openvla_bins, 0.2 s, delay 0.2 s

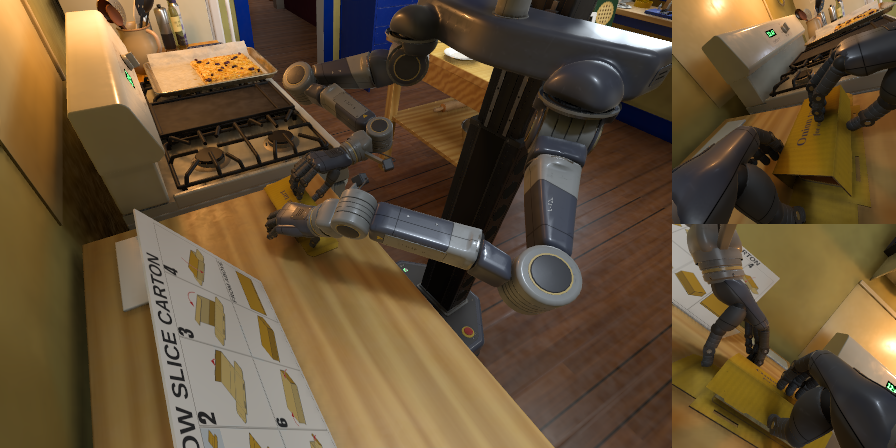R -71 -70 861, -53 78 33, -68 -16 -72, 33, tips 15 22 124, 21 70 126, 4 70 125, -12 71 122, -27 73 109. L -88 22 800, -12 49 86, 88 46 -13, 68, tips 13 -5 125, 21 -88 126, 4 -89 125, -12 -89 122, -28 -91 108. Base. Camera 1499, 2 -72 -69

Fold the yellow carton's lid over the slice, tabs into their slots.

128 128 132 128 128 128 79 128 129 128 128 128 128 128 128 128 128 128 128 128 128 128 129 127 129 131 136 133 176 128 128 128 128 127 128 128 128 128 128 128 128 128 128 128 128 128 128
